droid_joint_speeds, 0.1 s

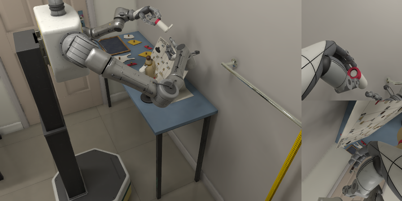R joints 47 37 -46 90 125 -43 111, 657 45 1164, 1 89 46, 3 46 -89, 58, tips 13 14 134, 25 88 135, 7 88 135, -11 44 71. L joints 18 43 -24 131 17 -28 73, 602 127 1287, 41 -82 -40, -76 -6 -65, 27, tips 15 -30 134, 26 -73 136, 7 -73 135, -11 -46 60. Torso joints 895. Base. Camera -63 -1204 1916, 32 70 -64, 90 -43 -1

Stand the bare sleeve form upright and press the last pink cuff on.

[0.10, -0.09, -0.07, 0.00, -0.03, 0.12, 0.18, 0.44, 0.000, 0.000, 0.000, 0.000, 0.000, 0.000, 0.000, 0.000, 0.000, 0.000, 0.000, 0.000, -0.16, 0.31, -0.07, -0.57, 0.36, 1.17, -0.32, 0.88, 0.000, 0.000, 0.000, 0.000, 0.000, 0.000, 0.000, 0.000, 0.000, 0.000, 0.000, 0.000, -0.001, 0.000, 0.000, 0.00]
